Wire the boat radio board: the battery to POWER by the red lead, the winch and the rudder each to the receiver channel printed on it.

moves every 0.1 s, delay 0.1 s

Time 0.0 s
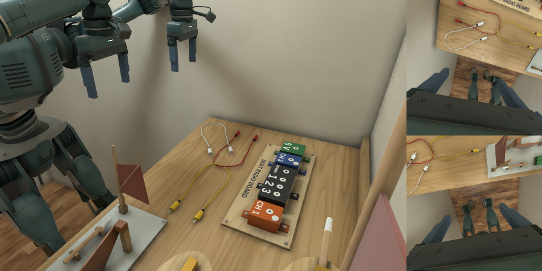C531 R440556411500600501461501408110e393520354 L482557462500600500462500408110e448514527

hold
B502498498
B506494493
B512488487
B518481480
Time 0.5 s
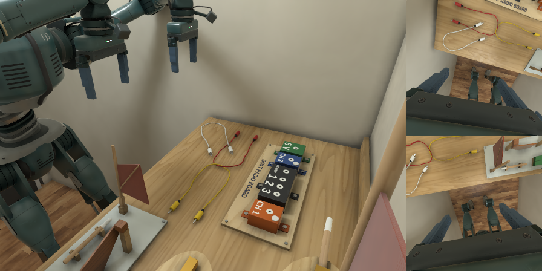C531 R440556408500600501459501409110e393520352 L483556459500600500461500408110e449514525

B524475474
B528471469
B531468466
B532466463
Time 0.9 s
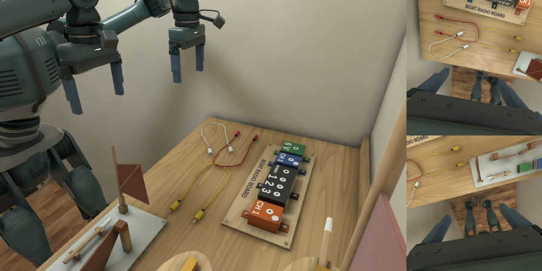C531 R441556385500600501452501412110e390520336 L488557432500600500453500412110e458514504

B534464461
B534464461
B533465463
B531468465
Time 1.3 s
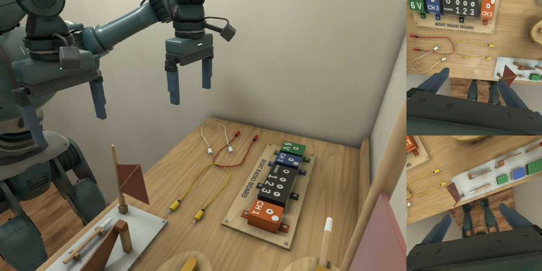C531 R439557354501600501442501419110e382520311 L492557395500600500443500418110e470514470

B528471469
B523475473
B519480479
B514486484
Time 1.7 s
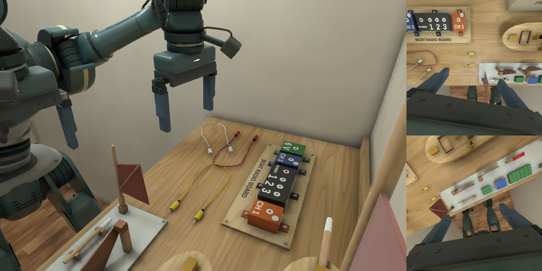C531 R435557330501600501435501424110e374520291 L491557366500600500436500423110e477514441

B508492491
hold
hold
hold
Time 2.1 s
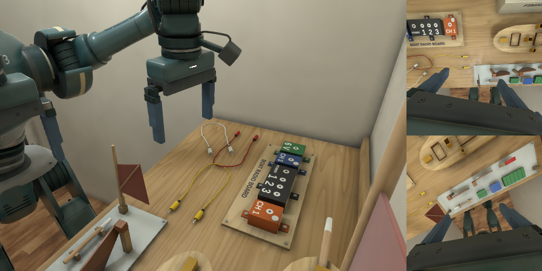C531 R433556324501600501433501426110e371520285 L490557359500600500434500425110e478514432

hold
hold
hold
hold
L502501504500500500460
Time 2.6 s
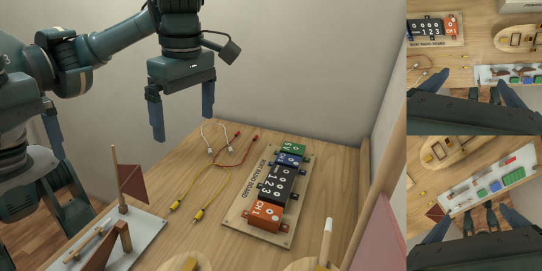C531 R433556324501600501433501426110e371520285 L490557359500600500434500425110e478514432

L506502510500499500460
L513506523501496499460
L519511535503491498460
L523515542505484497460
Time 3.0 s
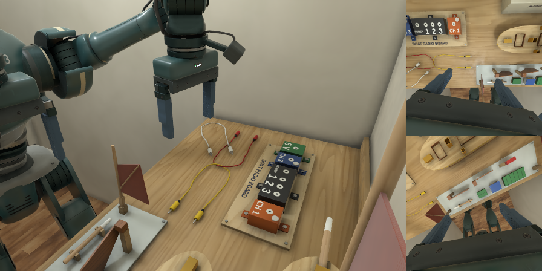C531 R433556324501600501433501426110e371520285 L493558364501600501436501423091e479515436

L525517544507478495460
L525520545508474493460e498507526
L524521544507473492468e497507524
L524521544506473491500e497509523
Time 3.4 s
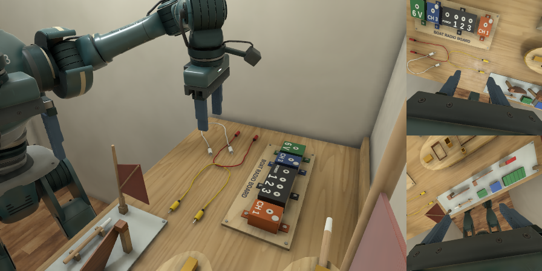C531 R433556324501600501433501426110e371520285 L503565384506599511463512408055e479520449

L524522544506473491500
L524522542506474490500
L524523542506474489500
L523523543505475488500
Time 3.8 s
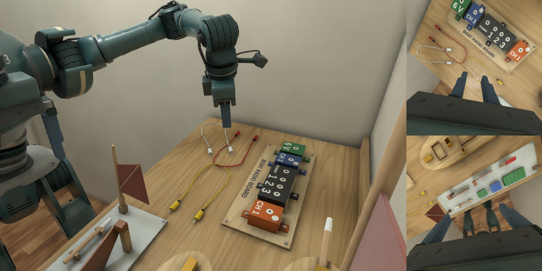C531 R433556324501600501433501426110e371520285 L513575403512596524505523403032e478525458

L523524543504475487500
L524523542504475486500
L524523541504476485500e496511513
L523524541503477484500e496514513
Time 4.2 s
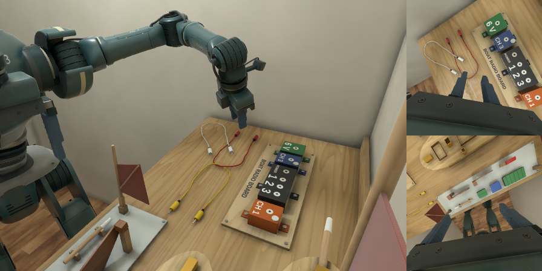C531 R433556324501600501433501426110e371520285 L523586422518591537546525415032e476531466

L523525542502477483500e496516513
L522527541502477483500e497517510
L522529540502478483500e497518509
L521531537501483486500e498513505
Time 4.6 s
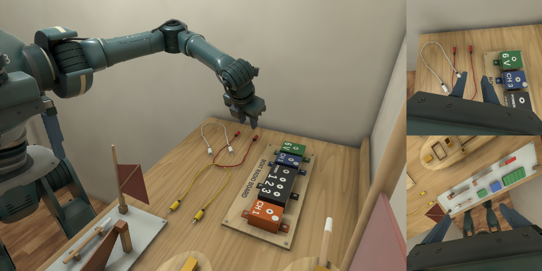C531 R433556324501600501433501426110e371520285 L533597440525584549577513438032e474538472

L518532533500488490500e499512504
L513528523500494494500
L507522513500498498500
L503513505
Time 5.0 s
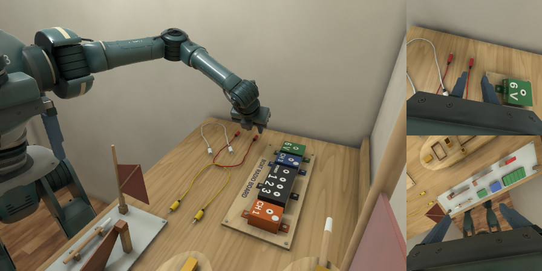C531 R433556324501600501433501426110e371520285 L541610455527579555589501455032e474543473

L501506501
hold
hold
hold
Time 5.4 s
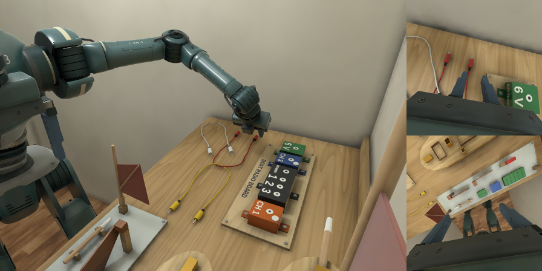C531 R433556324501600501433501426110e371520285 L542614456528579555589500455032e474544472

L501501505500500500494
L502503511
L505507519500501500500
L507510524
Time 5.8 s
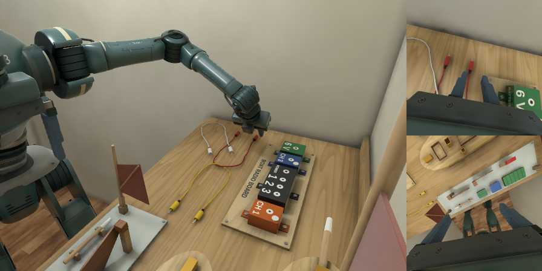C531 R433556324501600501433501426110e371520285 L542615459528579555589500455032e473544473

L506513522500501500500
L505515517
L503512509
L501507503
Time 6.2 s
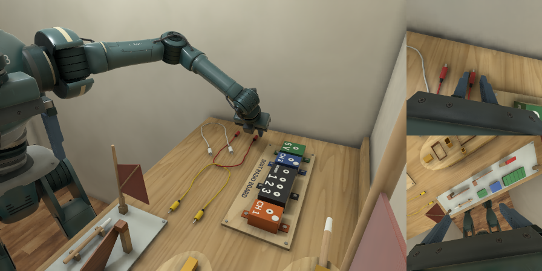C531 R433556324501600501433501426110e371520285 L545620468528579555589500454026e472546475

L500503500
hold
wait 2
L500502500
L500505500
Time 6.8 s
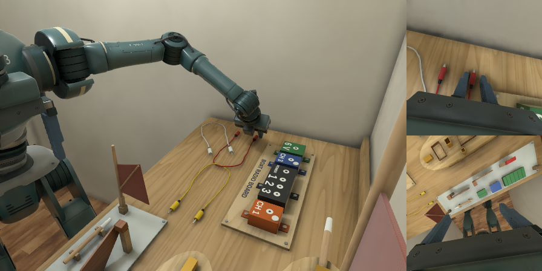C531 R433556324501600501433501426110e371520285 L545622468528579555589500454026e472546475

L500506500
L500506500
L499506500
L499506500
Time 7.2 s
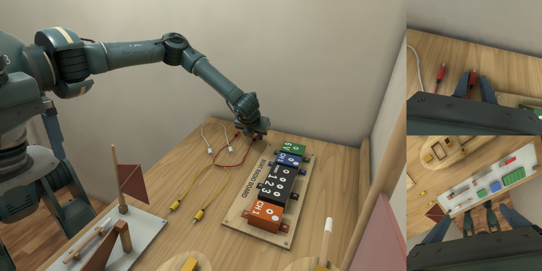C531 R433556324501600501433501426110e371520285 L545624468528579555589500454026e473547474

L500505499
L500500500
hold
hold
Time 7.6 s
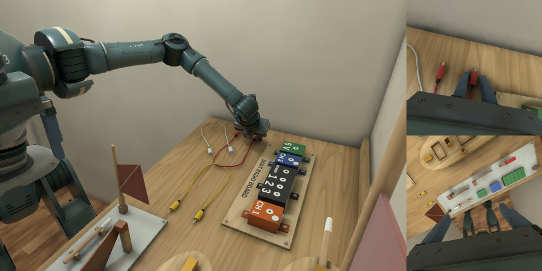C531 R433556324501600501433501426110e371520285 L544625468529579555589500454026e473547474

hold
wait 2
L501500500500500500474
hold
hold
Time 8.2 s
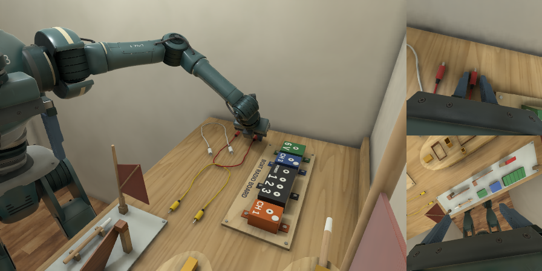C531 R433556324501600501433501426110e371520285 L545625468528579555589500454021e473547474

hold
hold
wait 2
L500498500
L500496500
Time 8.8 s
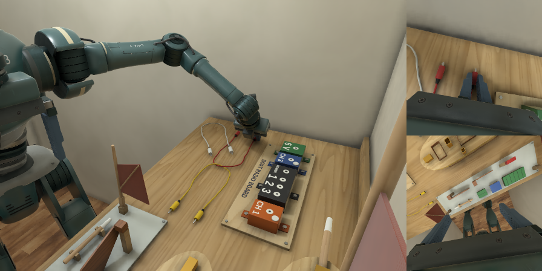C531 R433556324501600501433501426110e371520285 L545625468528579555589500454012e473547474

L500486497498499498500
L500473492496497495500
L500468486490491488500
L501470479483485481500
